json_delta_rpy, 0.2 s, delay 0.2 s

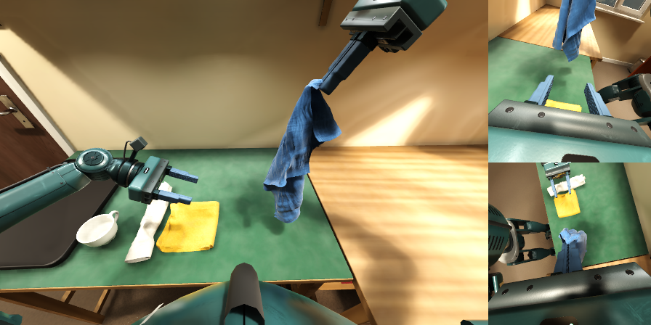R 411 -139 1231, 0 50 -87, 100 0 0, 2. L 402 139 980, -1 -92 -39, -100 1 -1, 60. Base. Head 0 40. Camera 114 0 1310, 77 0 -64, 0 -100 0

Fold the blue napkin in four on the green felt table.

{"right": {"grip": 0.02}}
